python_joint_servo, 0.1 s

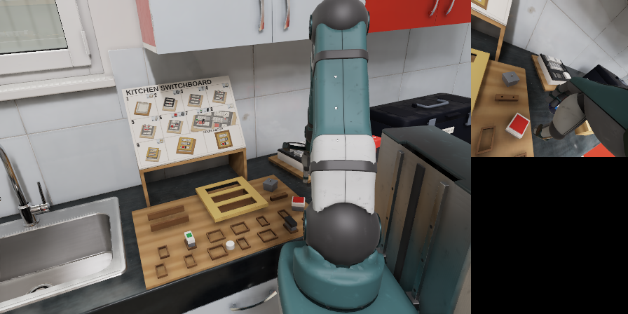R joints 103 28 120 -7 9, -37 -528 143, 9 -6 -99, -34 -94 3, 54, tips 15 12 124, 21 81 125, 4 81 126. Torso joints 698. Base. Camera 228 384 652, -3 -91 -42, -100 6 -6
arm.servo_j([1.789, 0.488, 2.088, -0.116, 0.166])
arm.gripper.move(0.054)
arm.move_thumb(0.015, 0.012, 0.124)
arm.move_index(0.021, 0.081, 0.125)
arm.move_middle(0.004, 0.081, 0.126)
torso.move(0.698)
base.move(0.000, 0.000, 0.000)

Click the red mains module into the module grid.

arm.servo_j([1.770, 0.568, 2.093, -0.200, 0.160])
arm.move_middle(0.004, 0.081, 0.125)
